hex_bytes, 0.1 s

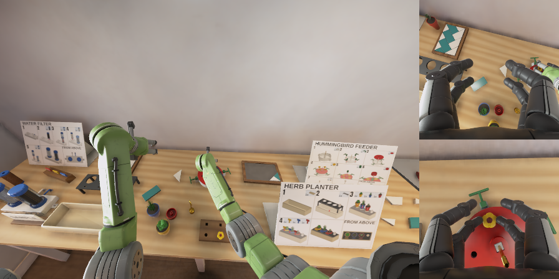R -9 693 581, 4 78 63, 100 -1 -6, 38, tips 18 -27 147, 18 27 146, -18 20 149, -18 -20 149. L -284 430 437, -11 77 63, 98 0 18, 54, tips 18 35 147, 18 -35 147, -18 -36 147, -18 36 147. Base. Camera 763, 0 65 76, 100 0 0

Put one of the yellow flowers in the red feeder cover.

801806804800800800B13800800800800800800800800800800800800800800800800800800924800800800800800800800800800800800800800800800
